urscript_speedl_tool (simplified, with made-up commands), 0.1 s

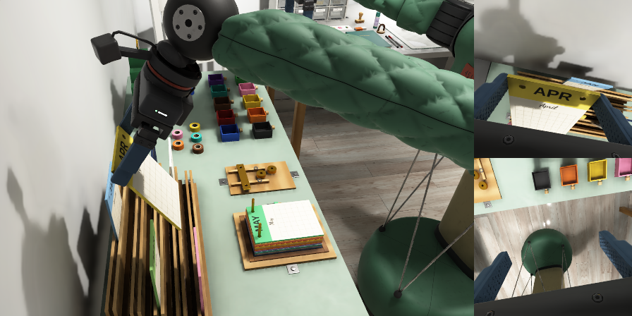R 159 370 1025, 0 100 0, -24 0 97, 110. L -153 333 437, -55 83 -9, -16 0 99, 104. Camera 684, 1 62 78, 100 -1 0

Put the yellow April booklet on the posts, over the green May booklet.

right: speedl(in_tool([0.000, 0.001, 0.000, 0.00, 0.00, 0.00]), a=5)
right: rq_move(0)
left: speedl(in_tool([-0.176, 0.068, 0.044, 0.01, -0.72, 0.02]), a=5)
left: rq_move(23)
